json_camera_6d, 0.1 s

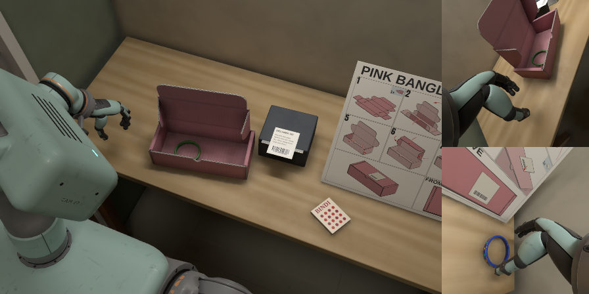R 572 236 909, 14 66 73, 84 -47 27, 75, tips 13 -5 104, 17 83 105, 3 83 106. L -251 -40 1075, -1 60 80, -75 52 -40, 40, tips 13 -13 104, 18 -66 105, 4 -66 105. Base. Camera 1743, -5 -55 -83
{"right": {"position": [0.572, 0.236, 0.909], "rotation": [-0.524, -0.577, 0.626, 0.840, -0.474, 0.265], "gripper": 0.075, "thumb": [0.013, -0.005, 0.104], "index": [0.017, 0.083, 0.105], "middle": [0.003, 0.083, 0.106]}, "left": {"position": [-0.251, -0.040, 1.075], "rotation": [0.660, 0.606, -0.443, -0.751, 0.522, -0.404], "gripper": 0.040, "thumb": [0.013, -0.013, 0.104], "index": [0.018, -0.066, 0.105], "middle": [0.004, -0.066, 0.105]}, "base": [0.000, 0.000, 0.000]}

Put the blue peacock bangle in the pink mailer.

{"right": {"position": [0.571, 0.251, 0.929], "rotation": [-0.524, -0.578, 0.626, 0.840, -0.473, 0.267], "gripper": 0.081, "thumb": [0.013, -0.010, 0.103], "index": [0.017, 0.089, 0.104], "middle": [0.003, 0.090, 0.106]}, "left": {"position": [-0.251, -0.040, 1.075], "rotation": [0.660, 0.606, -0.444, -0.751, 0.522, -0.404], "gripper": 0.040, "thumb": [0.012, -0.013, 0.104], "index": [0.018, -0.065, 0.105], "middle": [0.004, -0.066, 0.105]}, "base": [0.000, 0.000, 0.000]}
